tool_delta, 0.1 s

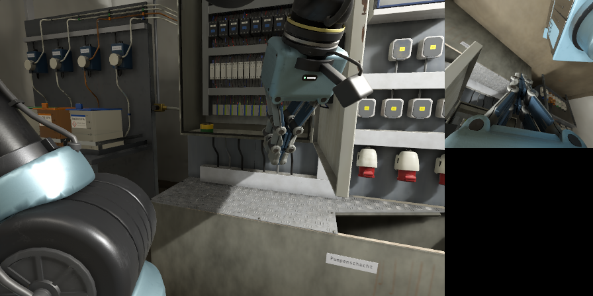R 85 70 389, -9 86 50, -98 0 -18, 0. Camera 973, 0 18 98, 100 -1 0

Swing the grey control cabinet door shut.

R538474480499496497500
